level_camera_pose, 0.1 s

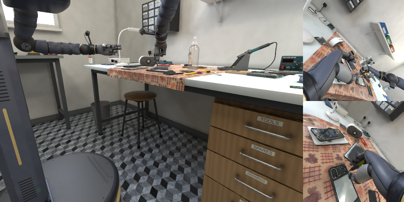R 34 40 970, -2 99 16, 0 -16 99, 23, tips 15 27 124, 24 66 126, 6 66 126, -10 40 66, -21 39 60. L -229 -49 1072, 85 0 -53, -53 0 -85, 35, tips 15 -22 124, 24 -72 125, 6 -72 125, -10 -40 66, -22 -39 59. Base. Camera 856, 0 29 96, 100 0 0
R508510492498599516500484599023t500500500i500500500m500500500r500500500l500500500 L443488518585500447447500415035t500500500i500500500m500500500r500500500l500500500 B500500500

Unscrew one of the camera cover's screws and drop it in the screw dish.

R509512492499599515510485598023i500501500m500500499 Ll500500499
